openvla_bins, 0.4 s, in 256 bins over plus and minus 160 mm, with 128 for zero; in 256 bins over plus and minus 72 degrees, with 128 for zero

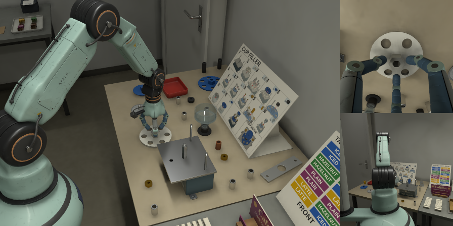R -61 64 1336, 1 78 62, -10 -62 78, 45, tips 0 -31 147, 26 16 146, -27 16 146. Base. Camera 1727, -2 -78 -62

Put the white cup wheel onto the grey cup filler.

128 139 137 128 128 128 82 128 128 128 128 128 128 128 128 128 128 128 128
